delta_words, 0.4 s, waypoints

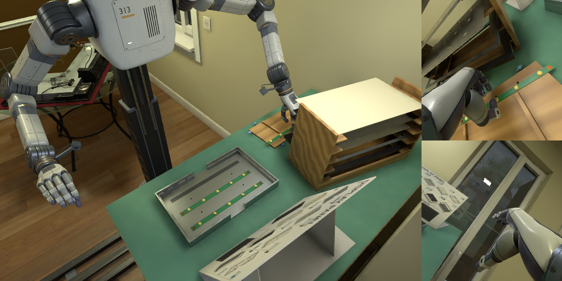R -396 591 420, 56 57 -60, 39 -82 -42, 96, tips 15 -12 123, 21 106 124, 4 106 125, -13 107 122, -28 104 102. L 303 724 872, 3 100 2, -62 0 79, 10, tips 18 -29 106, 18 -65 108, 7 -44 74, -10 -40 66, -21 -39 60. Base. Camera 763, -3 68 74, 100 5 0

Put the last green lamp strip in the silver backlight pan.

R right 0t500500500r500500500l500500500 L left 3 down 33 near 3 tipnear 1 tipleft 2 open 1t500500500i500500500m500500500r500500499l500500500 B500500500
